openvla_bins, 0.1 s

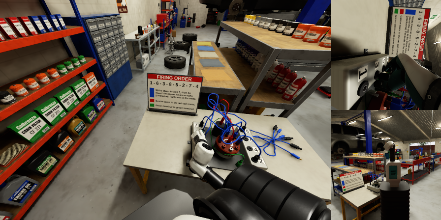R 228 186 713, 64 25 73, -49 -60 63, 19, tips 15 23 124, 15 70 125, 6 43 73, -10 41 64, -21 40 58. Base. Head -30 42. Camera 725, 0 -74 -67

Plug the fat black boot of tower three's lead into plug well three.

129 127 127 128 129 127 50 128 128 128 128 128 128 128 128 128 128 128 129 128 128 128 128 128 128 128 128
